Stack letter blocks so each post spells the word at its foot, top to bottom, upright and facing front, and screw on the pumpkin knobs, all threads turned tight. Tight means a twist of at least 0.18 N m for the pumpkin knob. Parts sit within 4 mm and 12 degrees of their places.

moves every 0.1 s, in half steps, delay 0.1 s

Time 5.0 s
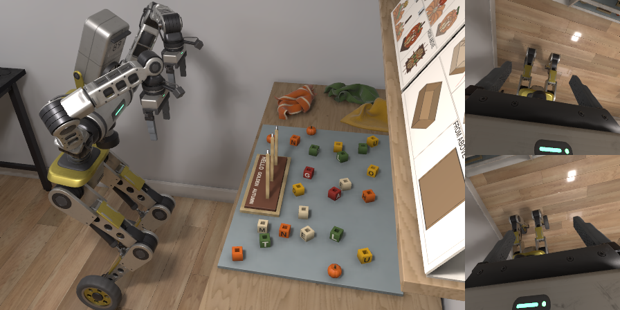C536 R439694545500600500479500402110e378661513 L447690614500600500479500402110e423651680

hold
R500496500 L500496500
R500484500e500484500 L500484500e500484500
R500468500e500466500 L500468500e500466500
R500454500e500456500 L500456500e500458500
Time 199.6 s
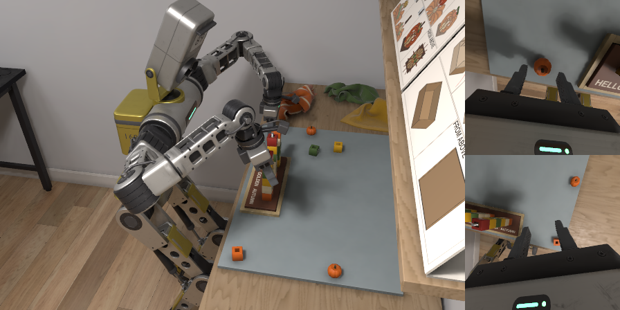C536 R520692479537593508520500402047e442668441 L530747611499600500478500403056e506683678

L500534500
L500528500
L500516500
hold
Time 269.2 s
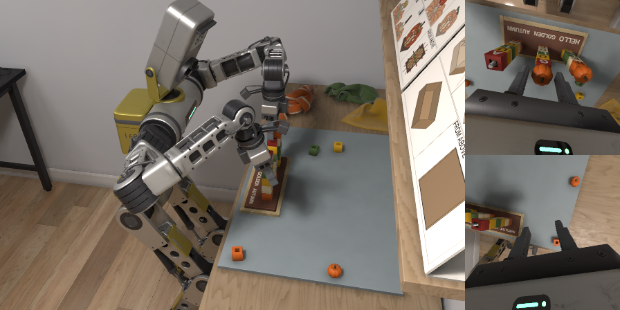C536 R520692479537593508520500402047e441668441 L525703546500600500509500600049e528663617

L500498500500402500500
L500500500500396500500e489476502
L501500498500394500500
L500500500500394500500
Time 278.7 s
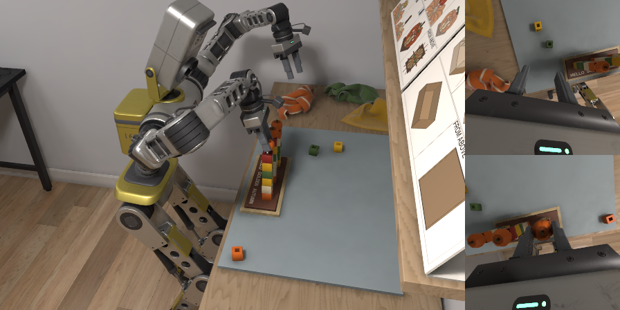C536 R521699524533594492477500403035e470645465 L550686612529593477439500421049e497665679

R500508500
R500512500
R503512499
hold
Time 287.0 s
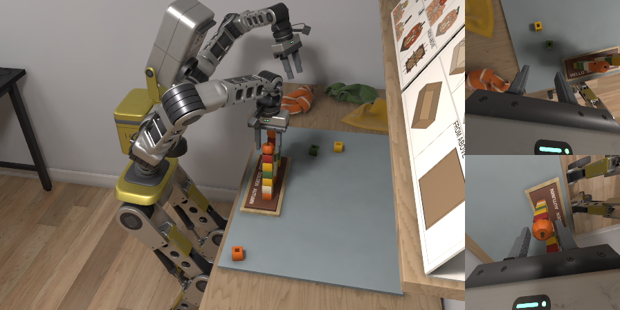C536 R520702525500600500405500532048e468634477 L550686612529593477439500421049e497665679

R498500499500476500500
R500500500500478500500
R502500501500478500500
R500500500500472500500e501504496
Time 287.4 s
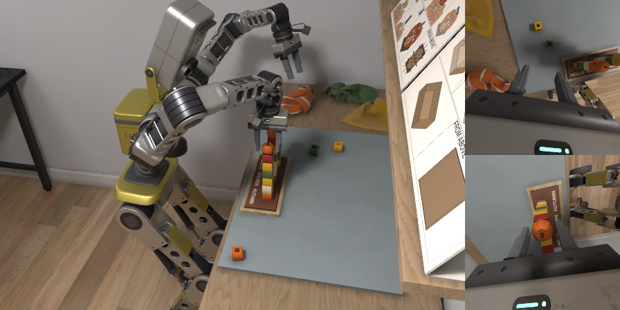C536 R520702525500600500401500515048e469636475 L550686612529593477439500421049e497665679

R500500500500442500500
R500500500500410500500
R500500500502396501500e515526479
R500500500500394500500
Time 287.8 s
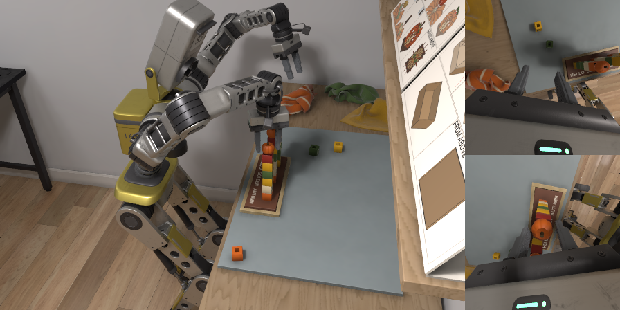C536 R520702525500600500411500454048e472640472 L550686612529593477439500421049e497665679

R500500500500394500500
R500502500500394500500e516528484
R501500498500394500500
R500500500500394500500e515524489
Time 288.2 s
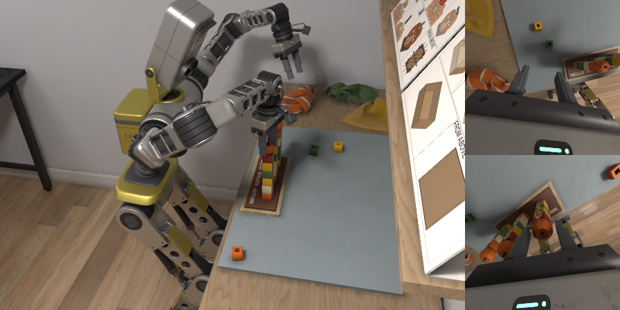C536 R520702525500600500463500407048e475647468 L550686612529593477439500421049e497665679

R500500500500394500500
R500500500500394500500
R500500500500394500500e512522494
R500500500500394500500
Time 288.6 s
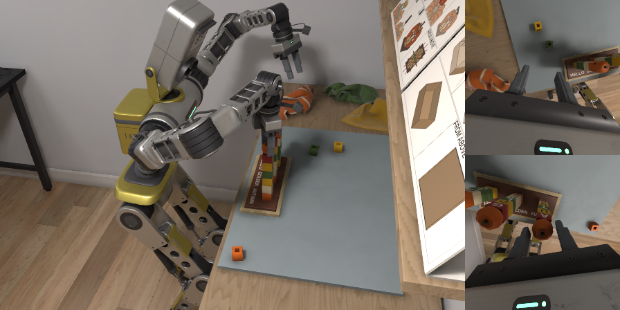C536 R520702524500600500551500414048e478652466 L550686612529593477439500421049e497665679

R499500502500394500500
R500502500500394500500e512522496
R500500500500394500500
R500500500500394500500
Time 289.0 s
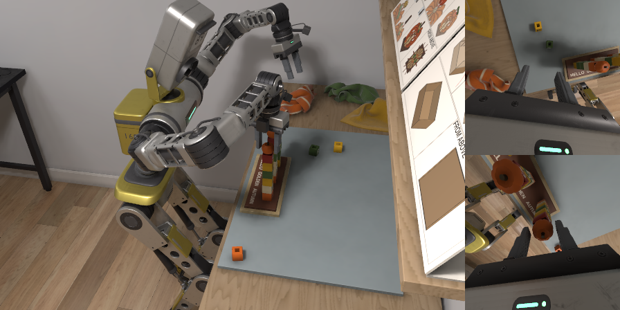C536 R520702525500600500595500468048e481658465 L550686612529593477439500421049e497665679

R500500500500394500500e511518498
R500500500500394500500
R500500500498392499500
R500502500500392500500e510518500
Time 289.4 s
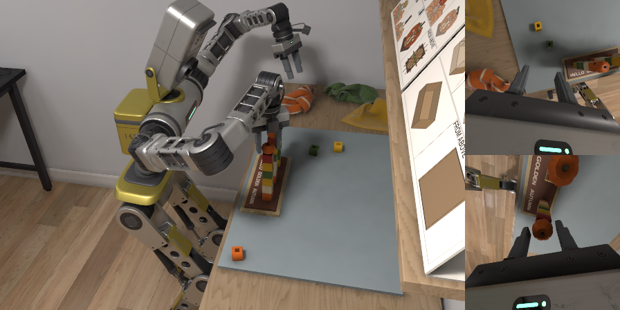C536 R520702525500600500583500556048e484663464 L550686612529593477439500421049e497665679

R500500500500394500500
R500500500500394500500
R500502500500394500500e502502501
R500500500500396500500
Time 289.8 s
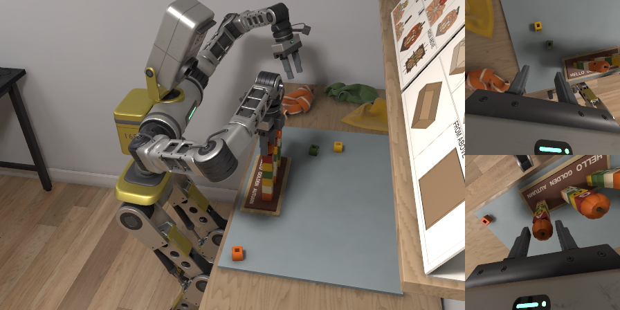C536 R520702525500600500526500597048e485665464 L550686612529593477439500421049e497665679

R499498502500410500500e503504499
R500500500500428500500
R500500500500460500500
R500500500500488500500
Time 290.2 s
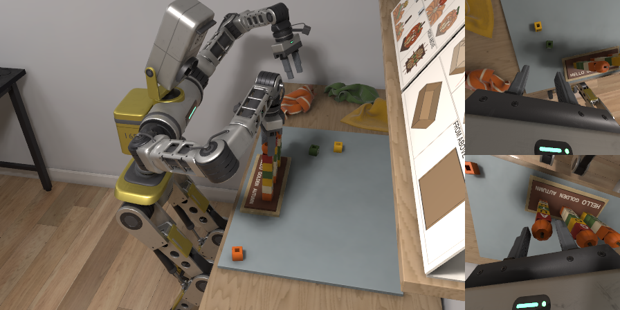C536 R520702525500600500464500593048e486667464 L550686612529593477439500421049e497665679

hold
R500500500500500500460
R500500500500500500460
R500500500500500500463
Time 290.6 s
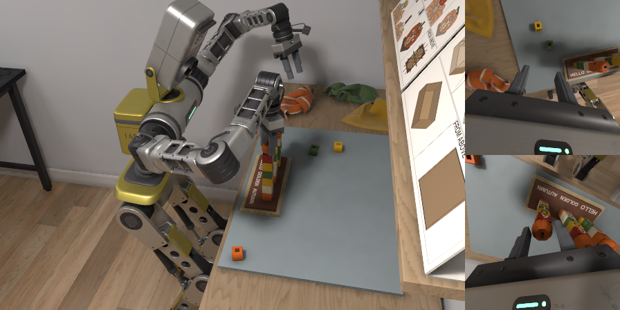C536 R520702525500600500463500593036e486667464 L550686612529593477439500421049e497665679

hold
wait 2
R500500500500530500500
R500500500500562500500
R500500500500586500500e490484498
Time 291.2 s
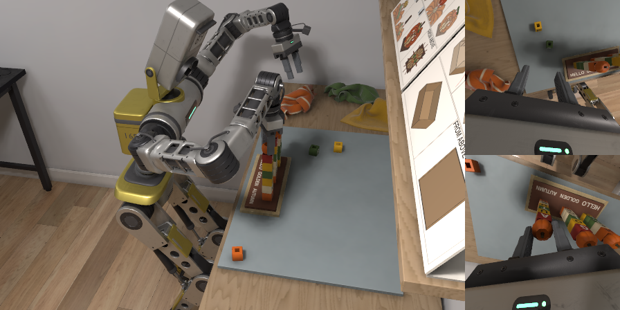C536 R520702525500600500494500600036e486666464 L550686612529593477439500421049e497665679

R500500500500600500500
R500502500500606500500e487476501
R500502500500606500500
R500502500500608500500
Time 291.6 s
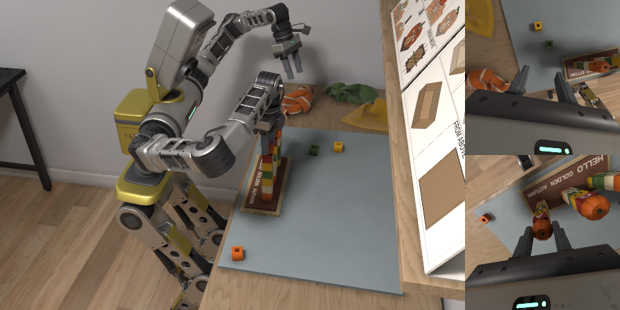C536 R520702525500600500560500580036e483661464 L550686612529593477439500421049e497665679

R500502500500608500500e488476504
R500502500500608500500
R500502500500606500500
R500502500500606500500e487476505
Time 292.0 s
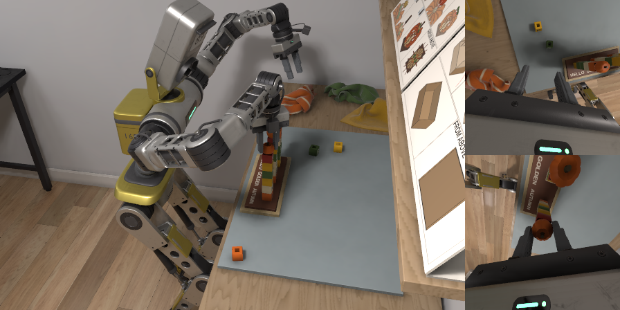C536 R520702525500600500600500501036e481657465 L550686612529593477439500421049e497665679

R500502500500608500500
R500502500500608500500
R500502500500608500500e487474508
R500502500500608500500
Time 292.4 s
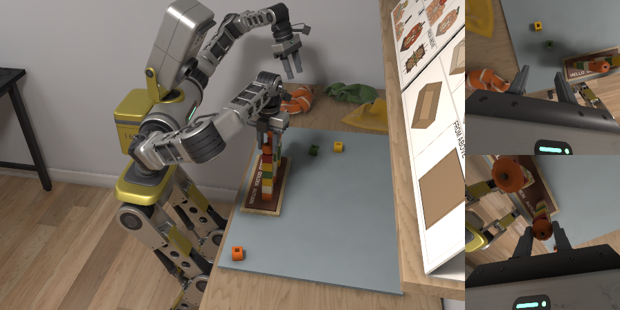C536 R520702525500600500568500427036e478651466 L550686612529593477439500421049e497665679

R500502500500606500500e485472511
R500502500499606502500
R500502500499608502500
R500502500500608500500e485472514
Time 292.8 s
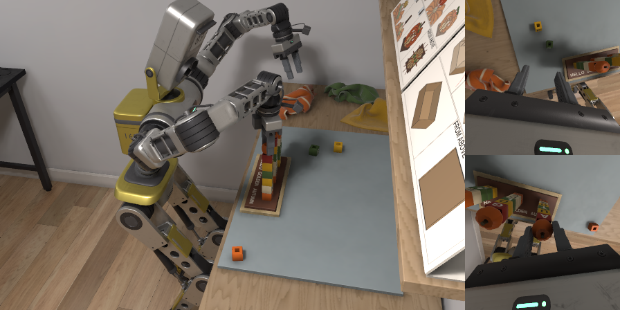C536 R520702525500600500503500400036e475646469 L550686612529593477439500421049e497665679

R500502500500608500500
R500502500500606500500e482472519
R500502500500606500500
R500502500500608500500
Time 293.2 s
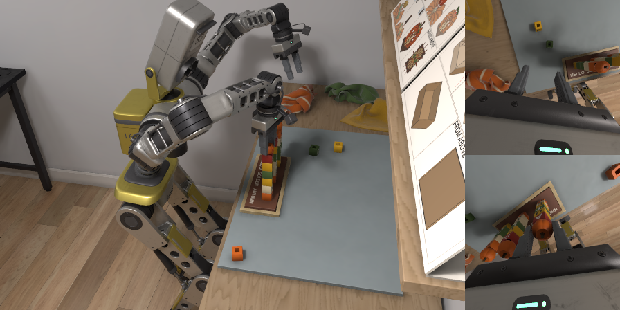C536 R520702525500600501429500430036e471639472 L550686612529593477439500421049e497665679

R500502500500606500500e492484511
R500502500500590500500e501498503
R500502500500572500500e504504498
R500502500500542500500
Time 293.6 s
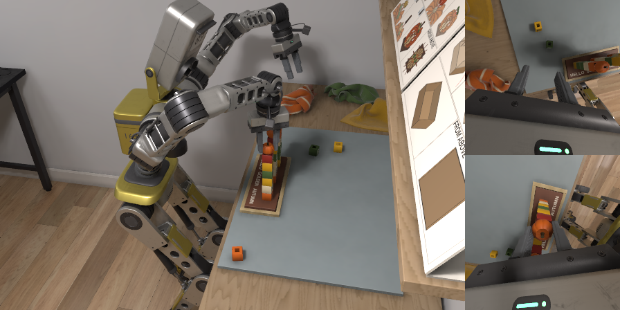C536 R520702525500600500400500495036e470638473 L550686612529593477439500421049e497665679

R500500500500514500512
hold
hold
R500500500
R500500500500494500500
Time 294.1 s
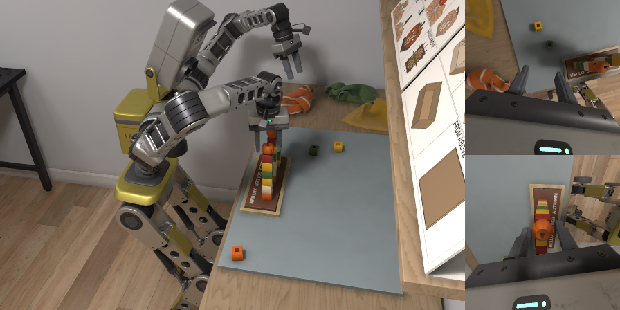C536 R520702525500600500400500498048e470637474 L550686612529593477439500421049e497665679

R500500500500470500500
R500500500500440500500
R502500501500416500500
R500500500500400500500e516524484
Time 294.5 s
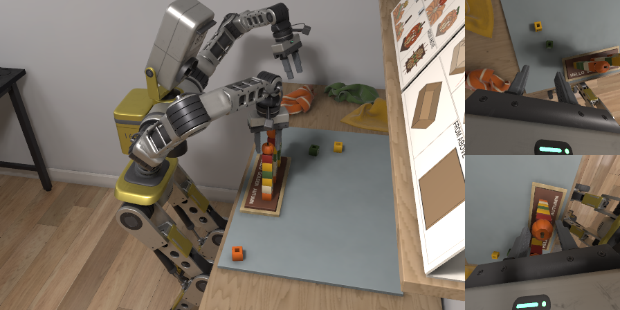C536 R520702525500600500406500466048e472641471 L550686612529593477439500421049e497665679

R500500500500394500500
R500500500500394500500
R501500498500394500500e515526489
R500500500500392500500
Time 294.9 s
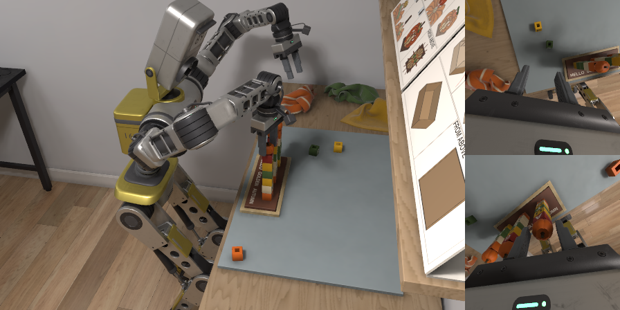C536 R520702525500600500459500409048e476647467 L550686612529593477439500421049e497665679

R499500502500392500500
R500502500500394500500e513524492
R500502500500394500500
R500500500500392500500e512522494
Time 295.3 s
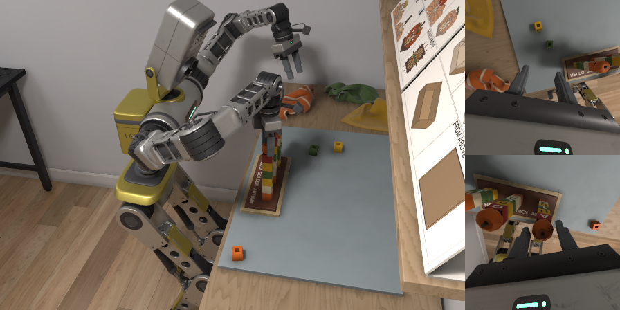C536 R520703525500600500548500413048e479653466 L550686612529593477439500421049e497665679

R500500500500392500500
R500500500500394500500
R500500500500394500500e509518497
R500500500500392500500
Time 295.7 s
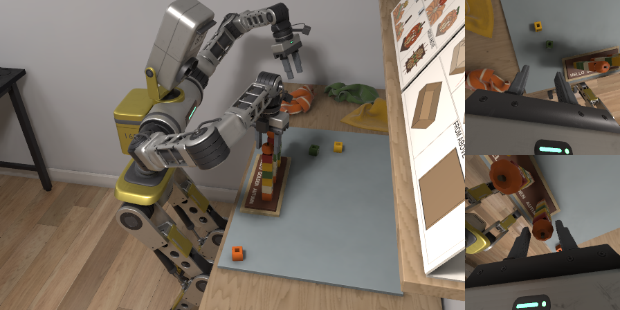C536 R520703525500600500594500466048e482658464 L550686612529593477439500421049e497665679

R500500500500392500500
R502500501500392500500e511520498
R500500500500392500500
R500500500501394498500
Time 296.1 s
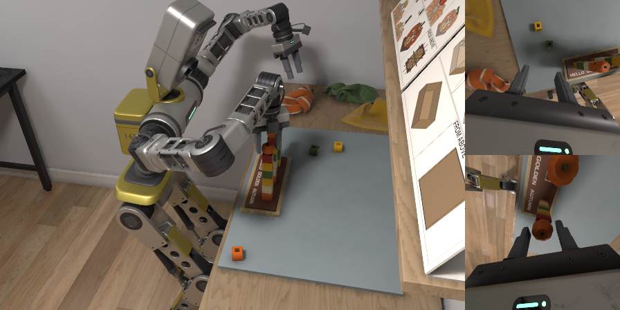C536 R520702525500600500583500555048e484663464 L550686612529593477439500421049e497665679

R500502500500394500500e508518498
R500500500500392500500e504508501
R499500502500392500500e500500500
R500500500500396500500
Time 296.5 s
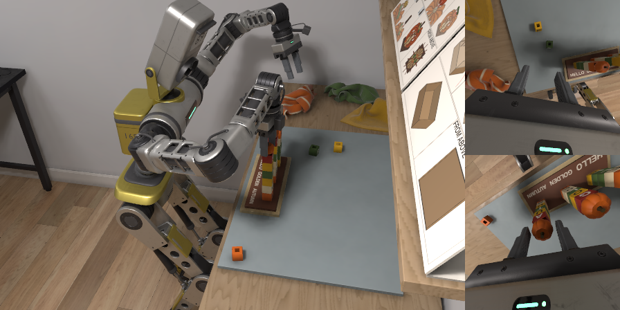C536 R520702525500600500526500596048e485665464 L550686612529593477439500421049e497665679

R500500500500408500500e503508499
R500500500500428500500
R500500500500460500500
R500500500500486500500
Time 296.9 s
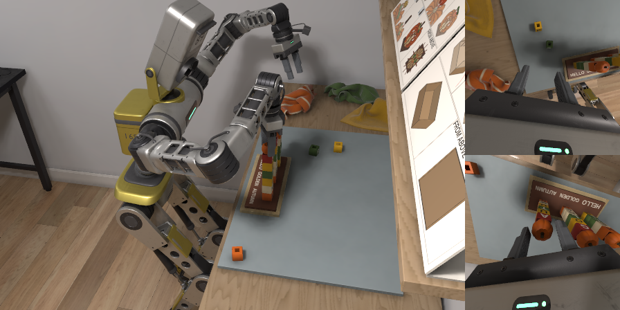C536 R520702525500600500464500593048e486667464 L550686612529593477439500421049e497665679

hold
R500500500500500500460
R500500500500502500460
R500500500500502500460
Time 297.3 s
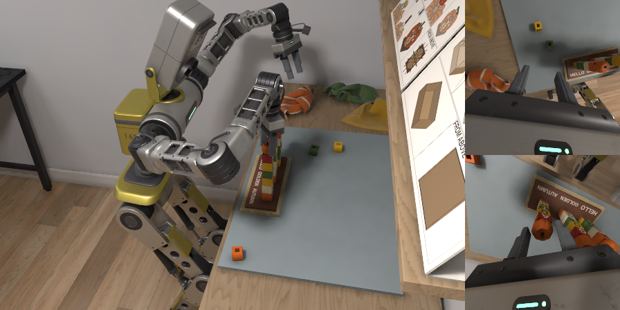C536 R520702525500600500463500593036e486667464 L550686612529593477439500421049e497665679

hold
hold
hold
R500500500500530500500e487476498
R500500500500562500500
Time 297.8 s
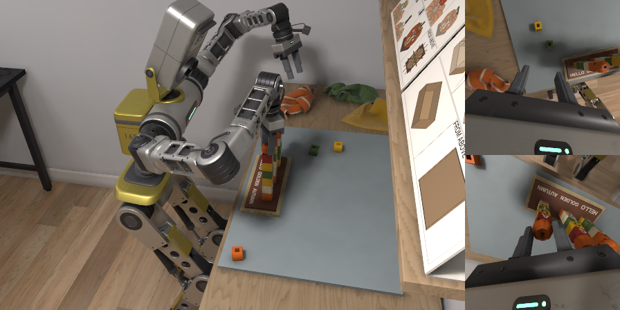C536 R520702525500600500472500596036e485665464 L550686612529593477439500421049e497665679

R500500500500584500500e486474500
R500500500500598500500
R500500500500606500500e487476501
R500500500500602500500
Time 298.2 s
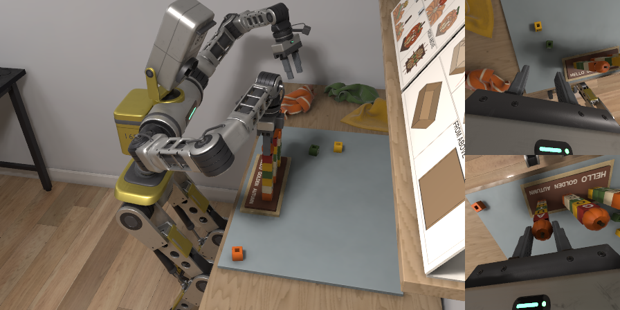C536 R520702525500600500542500591036e483660464 L550686612529593477439500421049e497665679

R500500500500578500500
R500500500500550500500
R500500500500538500500
R500500500500536500500e493488503
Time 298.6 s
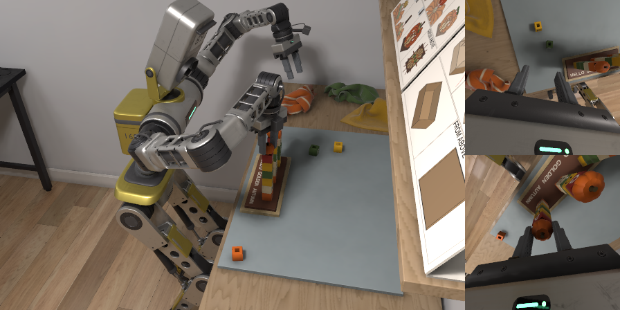C536 R520702525500600500580500560036e481658464 L550686612529593477439500421049e497665679

R500500500500536500500
R500500500500540500500
R500500500500564500500
R500500500500592500500e489478505
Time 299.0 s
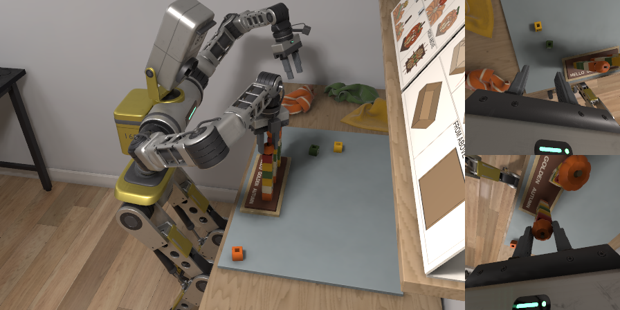C536 R520702525500600501598500521036e480655465 L550686612529593477439500421049e497665679

R500500500500604500500
R500500500500608500500
R500500500500608500500
R500500500500608500500
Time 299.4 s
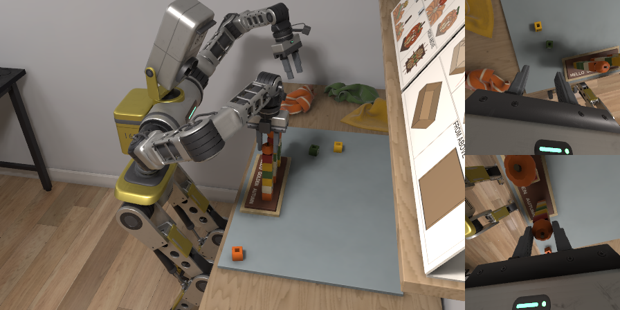C536 R520703525500600501582500442036e478651466 L550686612529593477439500421049e497665679

R500500500499608502500e488476511
R500500500499606502500
R500500500500606500500e484472513
R500500500500602500500
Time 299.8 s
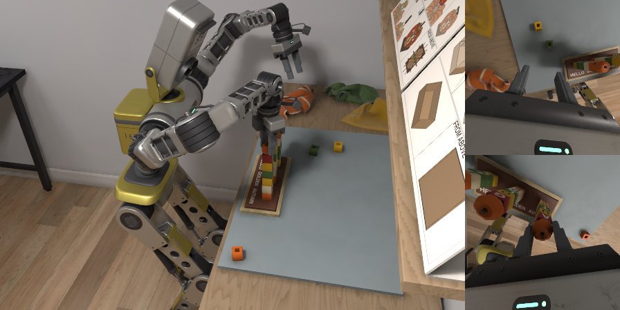C536 R520703525500600500514500401036e475645469 L550686612529593477439500421049e497665679

R500500500500578500500
R500500500500550500500
R500500500500538500500e492486509
R500500500500536500500
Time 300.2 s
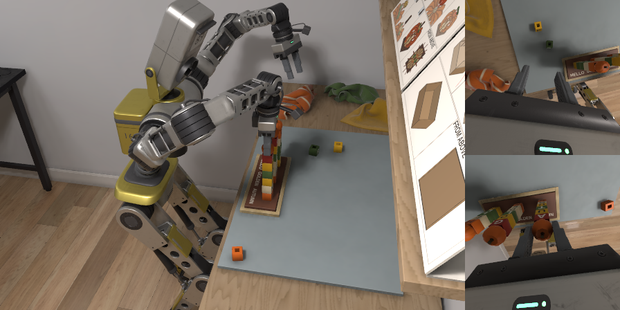C536 R520703525500600500478500403036e473642470 L550686612529593477439500421049e497665679

R500500500500536500500
R500500500500540500500
R500500500500564500500e490480515
R500500500500592500500
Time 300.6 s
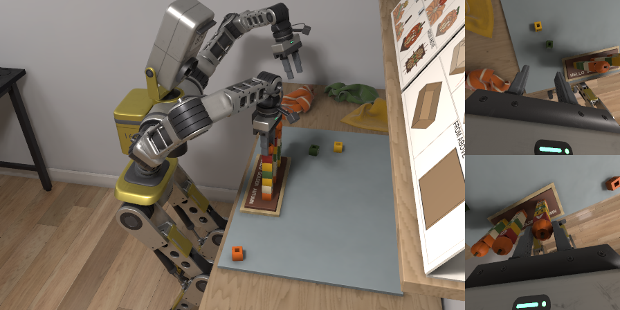C536 R520703525500600501444500417036e471639472 L550686612529593477439500421049e497665679

R500500500500604500500e493490510
R500502500500604500500e501500503
R500502500500592500500e504504498
R500502500500572500500
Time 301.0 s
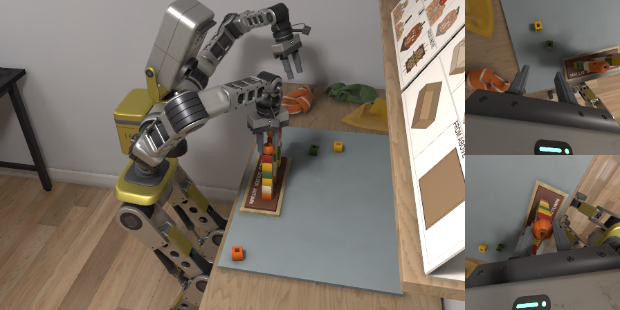C536 R520703525500600500401500485036e470638473 L550686612529593477439500421049e497665679

R500500500500542500500
R500500500500514500512
hold
hold
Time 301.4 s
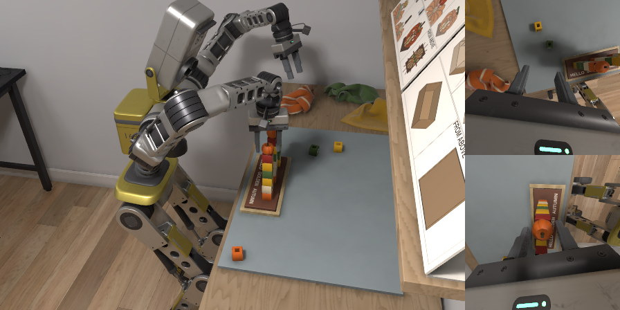C536 R520703525500600500400500497048e469637474 L550686612529593477439500421049e497665679

hold
R500500500500496500500
R500500500500470500500
R500500500500442500500
R501502498500418500500
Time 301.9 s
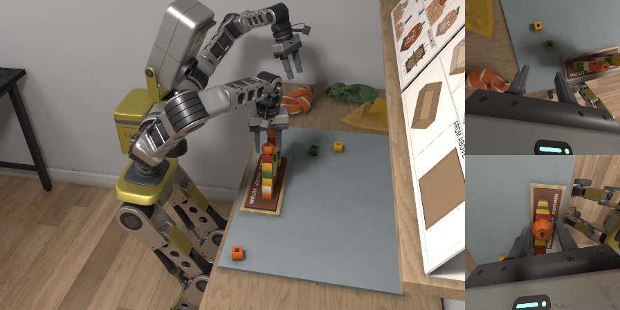C536 R520703525500600500403500475048e471639472 L550686612529593477439500421049e497665679

R500500500500400500500e517526483
R500500500500394500500
R500500500500400500500
R500500500500424500500e510518492
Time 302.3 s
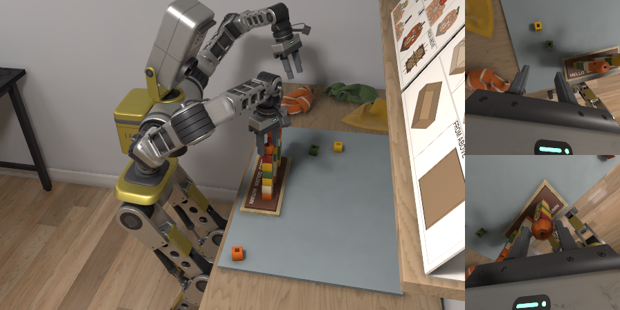C536 R520703525500600501448501414048e475646468 L550686612529593477439500421049e497665679

R500500500500450500500
R500500500500462500500
R500500500500466500500
R500500500500466500500
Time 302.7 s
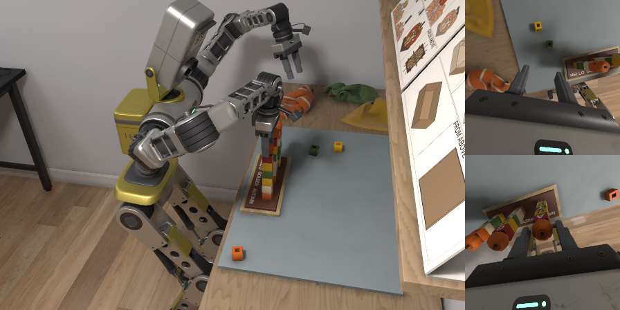C536 R520703525500600501480501402048e476648467 L550686612529593477439500421049e497665679

R500502500500460500500
R500500500500436500500e507510497
R500500500500410500500
R500500500500396500500
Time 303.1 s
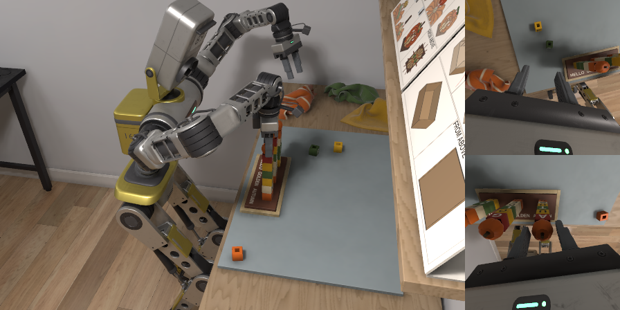C536 R520703525500600501528501404048e478651466 L550686612529593477439500421049e497665679

R500500500500394500500e513524495
R500500500500394500500
R500500500498394499500e511520495
R500502500500394500500
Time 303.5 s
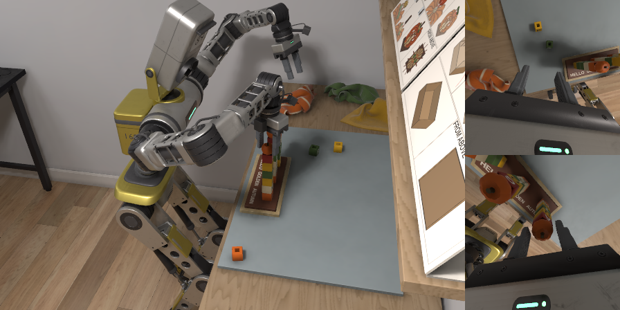C536 R520703525500600500589500455048e481656465 L550686612529593477439500421049e497665679

R500500500500394500500
R500500500500394500500e509518497
R500500500500392500500
R499500502500392500500
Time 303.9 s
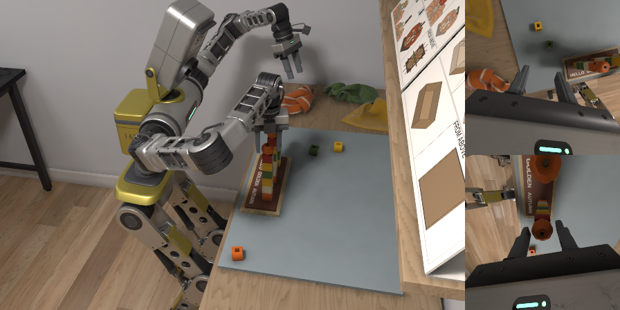C536 R520703524500600500597500524048e483661464 L550686612529593477439500421049e497665679

R502502501500394500500e511522498
R500502500500394500500
R500500500500394500500e508518498
R500500500500394500500e500500500
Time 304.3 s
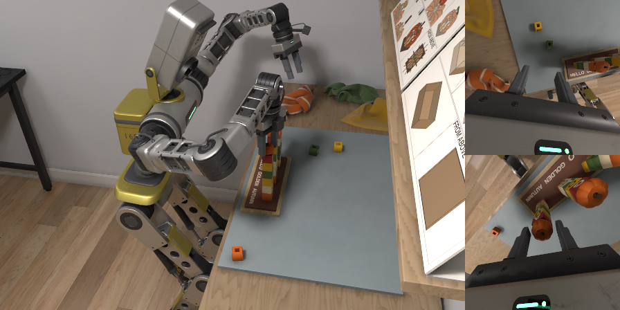C536 R520703525500600500539500592048e486666464 L550686612529593477439500421049e497665679

R500500500500394500500e497494501
R500498500501394498500
R500500500500396500500
R500500500500410500500e507514500
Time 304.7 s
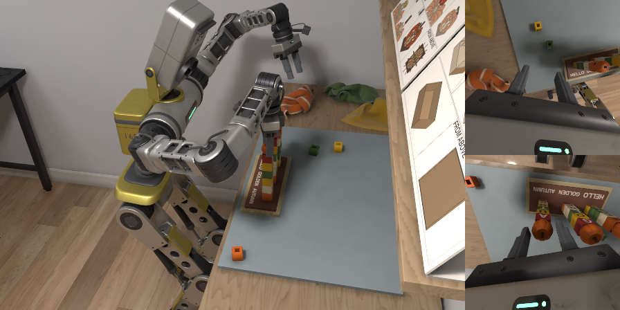C536 R520703525500600500470500595048e487668464 L550686612529593477439500421049e497665679

R500500500500428500500
R500500500500458500500
hold
hold
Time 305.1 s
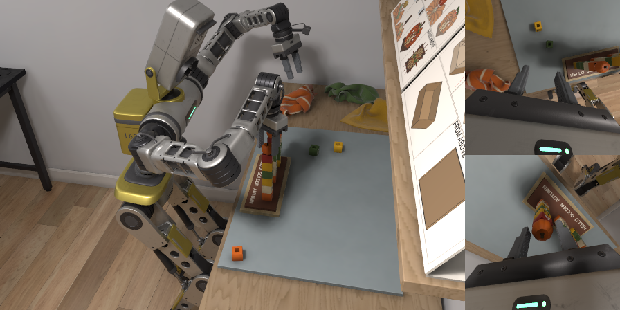C536 R520703525500600500432500573048e487669464 L550686612529593477439500421049e497665679

R500500500500502500460
R500500500500500500460
R500500500500500500463
hold
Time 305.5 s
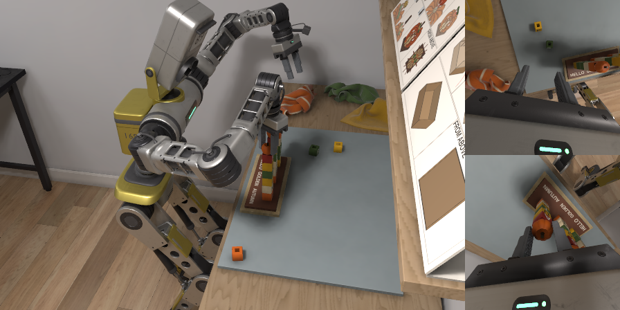C536 R520703525500600500432500573037e487669464 L550686612529593477439500421049e497665679

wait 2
R500500500500530500500
R500500500500562500500e491484499
R500500500500586500500
R500500500500600500500
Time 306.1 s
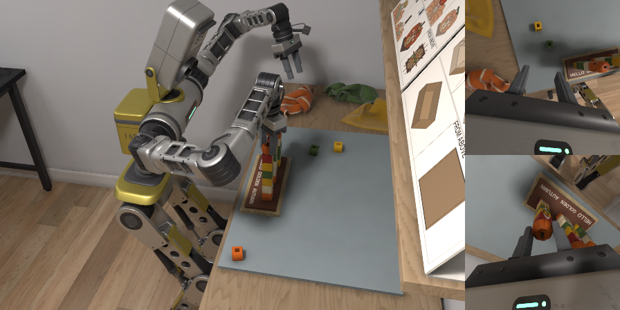C536 R520703525500600500458500591037e486667464 L550686612529593477439500421049e497665679

R500500500500606500500e492480502
R500500500500608500500
R500500500500608500500e488478499
R500500500500606500500
